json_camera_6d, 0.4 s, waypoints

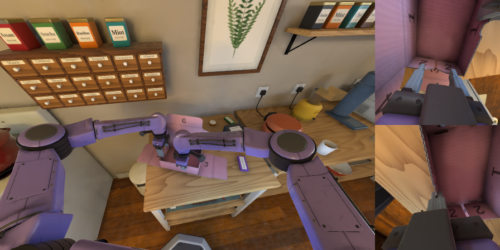R -18 216 648, 0 74 68, 22 -66 72, 3. L -135 136 702, 0 72 69, -22 67 -70, 62. Base. Camera 662, 0 -73 -69
{"right": {"position": [-0.018, 0.216, 0.648], "rotation": [-0.976, -0.148, 0.157, 0.216, -0.660, 0.720], "gripper": 0.003}, "left": {"position": [-0.135, 0.136, 0.702], "rotation": [0.974, 0.157, -0.161, -0.225, 0.673, -0.704], "gripper": 0.062}, "base": [0.000, 0.000, 0.000]}

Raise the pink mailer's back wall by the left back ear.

{"right": {"position": [-0.019, 0.224, 0.654], "rotation": [-0.977, -0.143, 0.161, 0.215, -0.652, 0.727], "gripper": 0.022}, "left": {"position": [-0.135, 0.142, 0.709], "rotation": [0.976, 0.151, -0.160, -0.220, 0.674, -0.705], "gripper": 0.062}, "base": [0.000, 0.000, 0.000]}
